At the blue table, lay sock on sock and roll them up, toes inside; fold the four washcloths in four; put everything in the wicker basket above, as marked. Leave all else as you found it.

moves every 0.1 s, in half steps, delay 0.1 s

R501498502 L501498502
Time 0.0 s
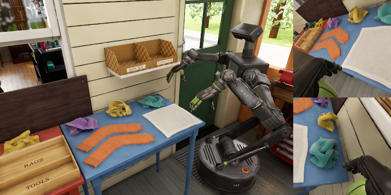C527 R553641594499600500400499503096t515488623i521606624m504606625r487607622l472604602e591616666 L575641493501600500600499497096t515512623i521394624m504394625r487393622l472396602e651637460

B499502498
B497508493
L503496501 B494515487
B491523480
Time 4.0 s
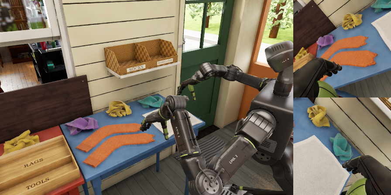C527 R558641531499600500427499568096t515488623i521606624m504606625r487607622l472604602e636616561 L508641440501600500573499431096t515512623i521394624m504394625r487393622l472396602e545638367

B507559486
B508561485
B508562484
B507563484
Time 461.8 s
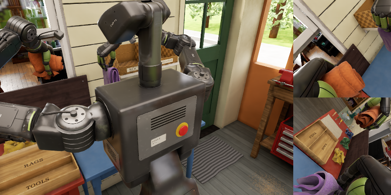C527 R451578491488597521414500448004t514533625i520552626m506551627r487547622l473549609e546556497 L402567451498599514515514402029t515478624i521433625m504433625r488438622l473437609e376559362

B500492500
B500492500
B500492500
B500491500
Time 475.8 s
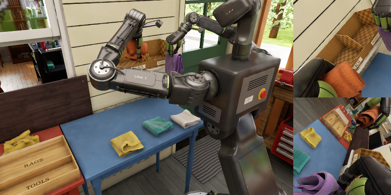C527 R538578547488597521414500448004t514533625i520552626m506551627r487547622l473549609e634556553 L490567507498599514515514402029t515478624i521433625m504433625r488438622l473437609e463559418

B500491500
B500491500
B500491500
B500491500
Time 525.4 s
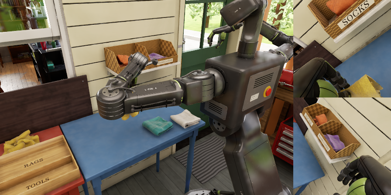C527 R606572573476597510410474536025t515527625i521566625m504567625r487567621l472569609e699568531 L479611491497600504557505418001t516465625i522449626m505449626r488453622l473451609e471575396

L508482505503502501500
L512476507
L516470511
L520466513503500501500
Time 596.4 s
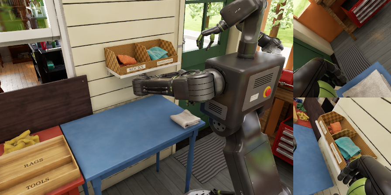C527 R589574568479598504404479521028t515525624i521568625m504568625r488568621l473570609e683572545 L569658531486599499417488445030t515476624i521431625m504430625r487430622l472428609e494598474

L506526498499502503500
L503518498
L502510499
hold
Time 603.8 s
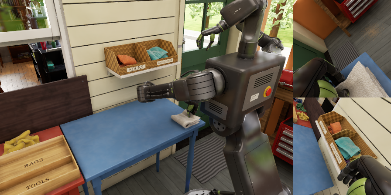C527 R589574568479598504404479521028t515525624i521568625m504568625r488568621l473570609e683572545 L570677529484599496417484447004t516460622i520441625m504441624r487444622l473442609e498607474

Lm500508497
Lt502476489i499518494r500502499l500502500
Lm500508496
Lt502475488m501509497
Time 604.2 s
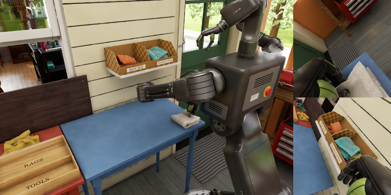C527 R588574568479598504404479521028t515525624i521568625m504568625r488568621l473570609e683572545 L570676528484599496417484447004t516460623i521441626m504442625r487446622l473445609e498606474

Li499518493r500502500l500501500
Ll500501500
Lt502474488i499519493m500509496l500501500
hold
L495500496l500501500
L495496496t502473487i499519492r500502500
L495488496l500501500
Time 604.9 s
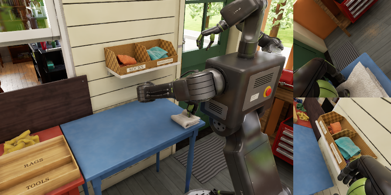C527 R589574568479598504404479521028t515525624i521568625m504568625r488568621l473570609e683572545 L569676528484599496417484447004t516461623i521442626m504443625r487448622l473446609e498606474

L495480496t502472487
L495474496502500499500
L497472495
L497474495m501509496
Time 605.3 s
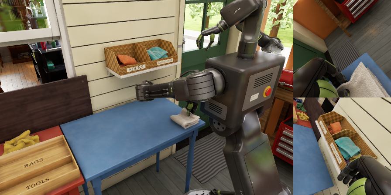C527 R588574568479598504404479521028t515525624i521568625m504568625r488568621l473570609e683572545 L568673528484599496417484447003t517461623i523442626m504443625r487449622l473447609e497605473

L495480496
L495486496m500509496
L498494497
hold
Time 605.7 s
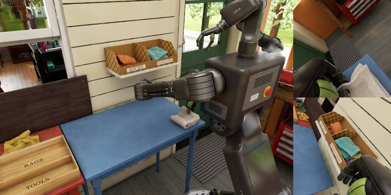C527 R588574568479598504404479521028t515525624i521568625m504568625r488568621l473570609e683572545 L568669527484599496417484447003t517461623i523442626m504443625r487449622l473447609e495603473

Li497519492l500501500
hold
L500496496m501509496
L498492497
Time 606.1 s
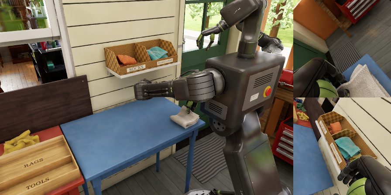C527 R588574568479598504404479521028t515525624i521568625m504568625r488568621l473570609e683572545 L568669527484599496417484447003t516461623i520442626m504444625r487449622l473448609e495603473

L495486496
L494480494
L492474491501498497500
L489468490
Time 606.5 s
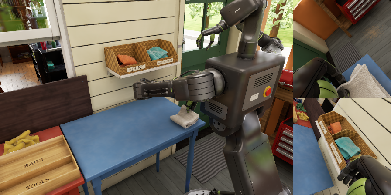C527 R588574568479598504404479521028t515525624i521568625m504568625r488568621l473570609e683572545 L567666527484599496417485447003t516461623i520442626m504444625r487449622l473448609e493601472

L484462489501500497500
L482458487502500496500
L479456485502498496500
L477456482502498496500
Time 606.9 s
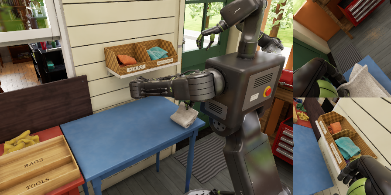C527 R588574568479598504404479521028t515525624i521568625m504568625r488568621l473570609e683572545 L564659525486599497417487446003t516460623i520442626m504444625r487449622l473448609e490598469

L472458482501498494500
L468460480501496494500
L467462478501496494500e469476466
L468462480503496493500
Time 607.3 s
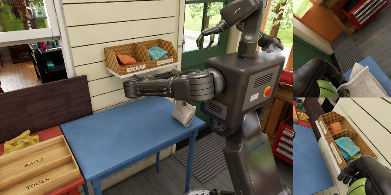C527 R588574568479598504404479521028t515525624i521568625m504568625r488568621l473570609e683572545 L557649521491600498418491444003t516460623i520442626m504444625r487449622l473448609e481593461

L471460485504496495500
L478458488502496496500
L487458494501492494500
L493458500503486493500
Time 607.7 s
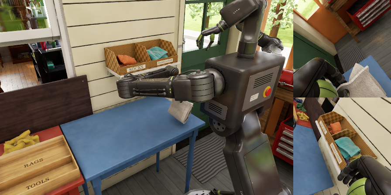C527 R588574567479598504404479521028t515525624i521568625m504568625r488568621l473570609e683572545 L552640519495600501420496441003t516460623i520442626m504444625r487449622l473448609e477589455

L494458502504480495500
L493456504506478494500
L491454508506478494500
L490454511506478494500
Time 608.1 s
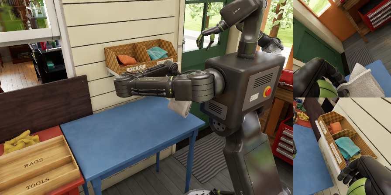C527 R589574568479598504404479521028t515525624i521568625m504568625r488568621l473570609e683572545 L551633520498600503428501431003t515460623i520442626m504443626r487449622l473448609e476587453

L490458511504480495500
L491460508504482495500
L491464508504484495500
L493472507502488496500e496486498
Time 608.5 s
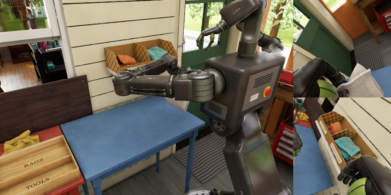C527 R588574568479598504404479521028t515525624i521568625m504568625r488568621l473570609e683572545 L549624523502600506439506421003t515460623i520442626m504443626r487449622l473448609e475583452

L493480504501492497500e497484499
L497484502502494499500e497492499
Re500498500 L498490501502496499500
L499494498
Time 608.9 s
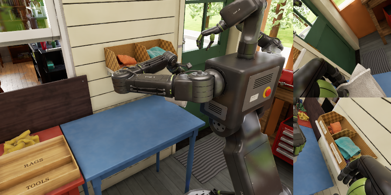C527 R588575568479598504404479521028t515525624i521568625m504568625r488568621l473570609e683573545 L548619524503600507445508417003t515460623i520442626m504443626r487449622l473448609e474581452

hold
hold
hold
hold
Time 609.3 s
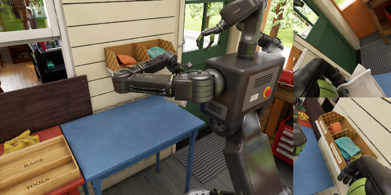C527 R588574568479598504404479521028t515525624i521568625m504568625r488568621l473570609e683572545 L548619525504600508446508416003t515460623i520442626m504443626r487449622l473448609e474581452

hold
hold
hold
hold
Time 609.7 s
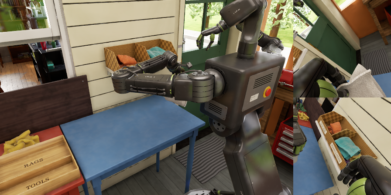C527 R588574568479598504404479521028t515525624i521568625m504568625r488568621l473570609e683572545 L548619525504600508446508417003t515460623i520442626m504443626r487449622l473448609e474581452

hold
hold
hold
L499494498500498500500
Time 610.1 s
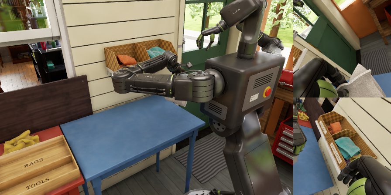C527 R588574568479598504404479521028t515525624i521568625m504568625r488568621l473570609e683572545 L548619525503600508446508417003t515460623i520442626m504443626r487449622l473448609e474581452

L499492498502496499500
L498488501502496499500
L498484501502494499500
L498478504502492499500
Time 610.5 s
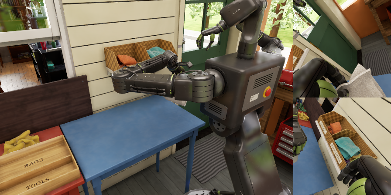C527 R588574568479598504404479521028t515525624i521568625m504568625r488568621l473570609e683572545 L547618525504600508447509415003t515460623i520441626m504443626r487449622l473448609e474580452

L499476506502490499500
L497472507502488499500
L497468507504488500500
L496464509504486500500
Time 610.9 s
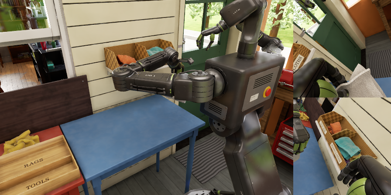C527 R588574568479598504404479521028t515525624i521568625m504568625r488568621l473570609e683572545 L547613527504599510454510412003t514460623i520442626m504443626r487449622l473448609e475578453

L498460511503484498500
L496456512503482498500
L494452513503480498500
L494450516505480497500
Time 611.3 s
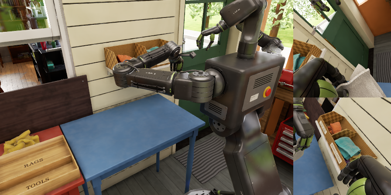C527 R588574568479598504404479521028t515525624i521568625m504568625r488568621l473570609e683572545 L546603530503599513466513407003t514460623i520442626m504443626r487449622l473448609e476572456

L495450518505478497500t505473487
L495448518503478498500
L494448516504478500500r501502499
L494448516504478500500e515462516
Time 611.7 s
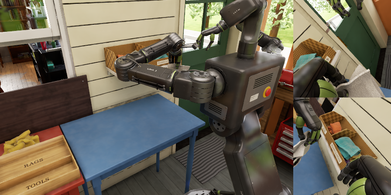C527 R588574568479598504404479521028t515525624i521568625m504568625r488568621l473570609e683572545 L545594535503599516480516403002t513460623i520442626m504443626r487449622l473448609e478568459

L495446518504476500500
L495444518504476500500
L496444517504476500500
L496444517504476500500
